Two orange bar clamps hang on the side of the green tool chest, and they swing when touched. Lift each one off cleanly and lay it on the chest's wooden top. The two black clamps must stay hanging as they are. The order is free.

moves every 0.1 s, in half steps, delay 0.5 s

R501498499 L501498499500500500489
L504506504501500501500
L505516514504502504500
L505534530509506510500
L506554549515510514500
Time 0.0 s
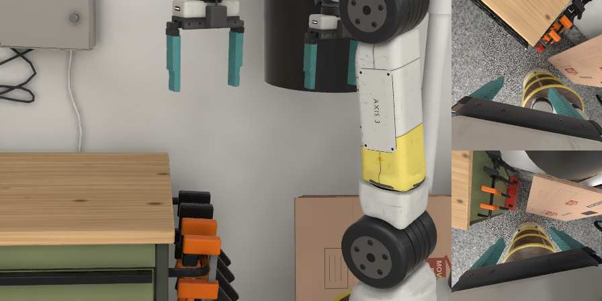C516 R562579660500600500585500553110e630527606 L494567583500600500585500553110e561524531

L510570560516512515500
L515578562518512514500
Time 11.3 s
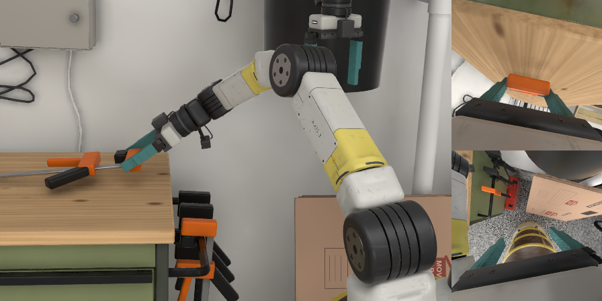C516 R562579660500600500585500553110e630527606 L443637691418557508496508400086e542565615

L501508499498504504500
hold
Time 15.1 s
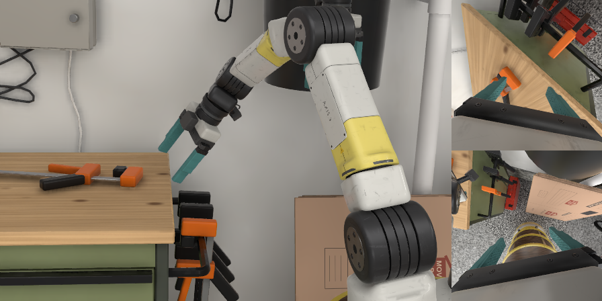C516 R562579660500600500585500553110e630527606 L474633678446583517542544420099e546542593

L546518486518476478500
L545518487518478478500
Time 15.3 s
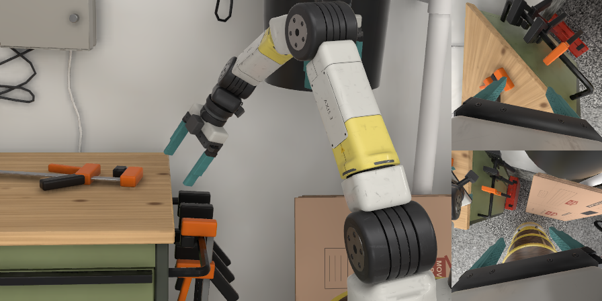C516 R562579660500600500585500553110e630527606 L479635676452585519553546428099e547541590

L542520487518478478500
L539520487518476478500
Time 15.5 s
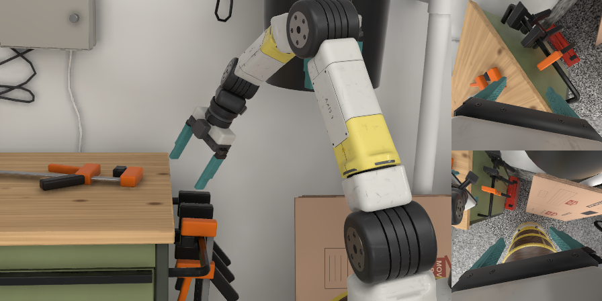C516 R562579660500600500585500553110e630527606 L484637674457588520563545437099e547539588

L533522489518476478500
L526524490518476478500
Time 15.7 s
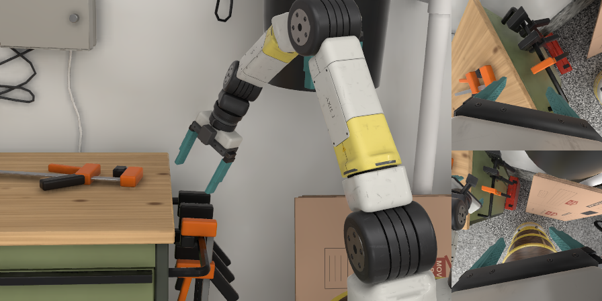C516 R562579660500600500585500553110e630527606 L489639673463590523572544446099e547538585

L513524491518476478500
L503526492518478478500
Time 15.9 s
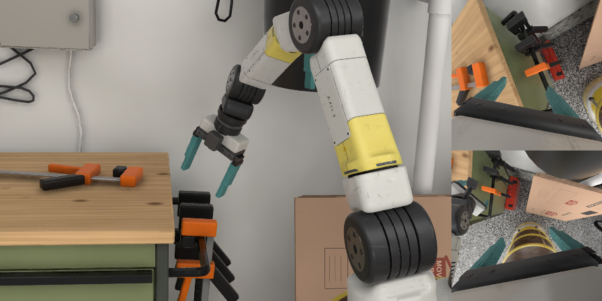C516 R562579660500600500585500553110e630527606 L493642672468591527580541456099e547537583

L495528494518478478500
L486530496518476478500
